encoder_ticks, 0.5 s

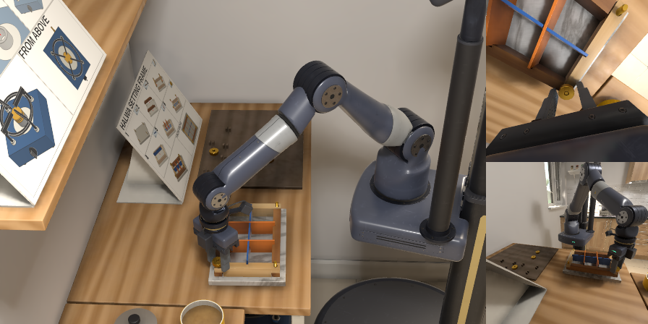R joints -49 54 62 0 64 165, 431 428 914, 0 0 -100, -90 43 0, 39. Torso joints 521. Base. Camera -83 1519 2138, 29 -74 -61, -94 -34 -4
1490,2662,2758,2049,2771,3923,39,521,0,0,2048

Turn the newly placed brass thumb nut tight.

1492,2663,2757,2052,2774,3187,39,521,0,0,2048
